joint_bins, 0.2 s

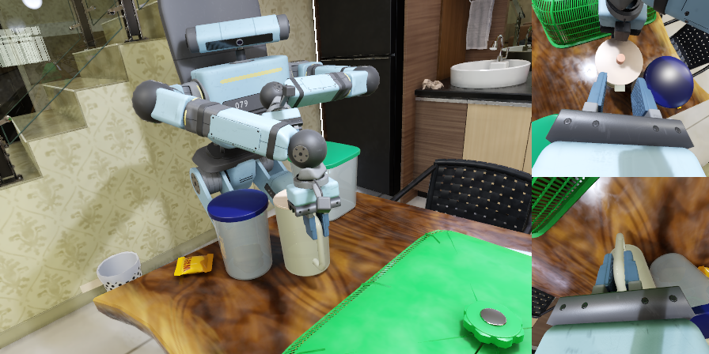R joints 102 28 -120 62 -74 70 49, 791 -306 149, 10 -4 -99, -33 -94 1, 15. L joints 89 -6 -85 82 -139 71 68, 625 -234 273, 71 -35 -61, -45 -90 0, 40. Torso joints 215. Camera 1261 -700 539, -79 48 -39, 57 81 -13

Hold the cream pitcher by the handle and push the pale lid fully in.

120 119 135 100 132 133 89 0 128 128 128 129 128 128 128 109 128
